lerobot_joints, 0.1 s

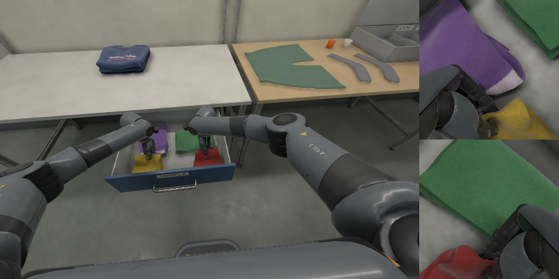R joints 69 17 -92 55 83 -61 52, 580 -14 687, -59 -1 -81, 81 3 -59, 3, tips 8 28 123, 23 45 123, 6 50 126, -13 47 121. L joints 47 44 -65 71 66 -69 38, 572 253 687, -59 -2 -81, -81 -5 59, 3, tips 13 -38 123, 24 -57 125, 6 -58 126, -13 -50 121. Torso joints 621. Base. Head -5 52. Camera 125 -7 1368, 61 -5 -79, -9 -100 0
{"right_j1.pos": 68.9, "right_j2.pos": 16.7, "right_j3.pos": -92.0, "right_j4.pos": 54.6, "right_j5.pos": 83.3, "right_j6.pos": -61.4, "right_j7.pos": 52.4, "right_grip.pos": 3, "right_thumb_x.pos": 8.4, "right_thumb_y.pos": 28.0, "right_thumb_z.pos": 123.2, "right_index_x.pos": 23.3, "right_index_y.pos": 45.5, "right_index_z.pos": 123.1, "right_middle_x.pos": 5.6, "right_middle_y.pos": 49.7, "right_middle_z.pos": 125.7, "right_ring_x.pos": -12.6, "right_ring_y.pos": 47.2, "right_ring_z.pos": 121.2, "left_j1.pos": 46.5, "left_j2.pos": 44.3, "left_j3.pos": -64.7, "left_j4.pos": 71.2, "left_j5.pos": 66.3, "left_j6.pos": -69.3, "left_j7.pos": 38.0, "left_grip.pos": 3, "left_thumb_x.pos": 13.3, "left_thumb_y.pos": -37.6, "left_thumb_z.pos": 122.7, "left_index_x.pos": 24.4, "left_index_y.pos": -57.0, "left_index_z.pos": 125.3, "left_middle_x.pos": 5.6, "left_middle_y.pos": -57.8, "left_middle_z.pos": 126.1, "left_ring_x.pos": -12.8, "left_ring_y.pos": -50.2, "left_ring_z.pos": 121.5, "t1.pos": 620.5, "forward.pos": 0.0, "left.pos": 0.0, "turn_left.pos": 0.0, "pan.pos": -4.9, "tilt.pos": 52.1}

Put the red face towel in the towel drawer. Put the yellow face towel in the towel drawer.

{"right_j1.pos": 68.6, "right_j2.pos": 17.6, "right_j3.pos": -93.3, "right_j4.pos": 57.0, "right_j5.pos": 80.2, "right_j6.pos": -59.1, "right_j7.pos": 55.4, "right_grip.pos": 0, "right_thumb_x.pos": 22.1, "right_thumb_y.pos": 73.3, "right_thumb_z.pos": 102.2, "right_index_x.pos": 21.8, "right_index_y.pos": 24.5, "right_index_z.pos": 110.9, "right_middle_x.pos": 5.6, "right_middle_y.pos": 35.5, "right_middle_z.pos": 116.6, "right_ring_x.pos": -11.8, "right_ring_y.pos": 41.3, "right_ring_z.pos": 118.3, "left_j1.pos": 46.3, "left_j2.pos": 45.0, "left_j3.pos": -66.1, "left_j4.pos": 72.2, "left_j5.pos": 65.1, "left_j6.pos": -66.4, "left_j7.pos": 39.5, "left_grip.pos": 0, "left_thumb_x.pos": 22.4, "left_thumb_y.pos": -77.1, "left_thumb_z.pos": 100.7, "left_index_x.pos": 22.5, "left_index_y.pos": -31.3, "left_index_z.pos": 112.5, "left_middle_x.pos": 5.6, "left_middle_y.pos": -41.0, "left_middle_z.pos": 117.7, "left_ring_x.pos": -12.8, "left_ring_y.pos": -48.4, "left_ring_z.pos": 120.7, "t1.pos": 621.3, "forward.pos": -0.1, "left.pos": 0.0, "turn_left.pos": 0.0, "pan.pos": -4.9, "tilt.pos": 52.0}
